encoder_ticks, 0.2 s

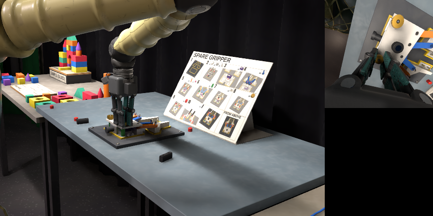R joints 115 51 56 134 -88 -69 -14, 529 -177 72, 0 0 -100, 100 2 0, 19. Torso joints 616. Base. Camera -122 -1125 408, 63 73 -25, 76 -65 2
3357,2629,2683,3567,1047,1260,1893,19,616,0,0,2048

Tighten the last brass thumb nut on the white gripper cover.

3355,2628,2683,3567,1045,1262,2179,0,617,0,0,2048
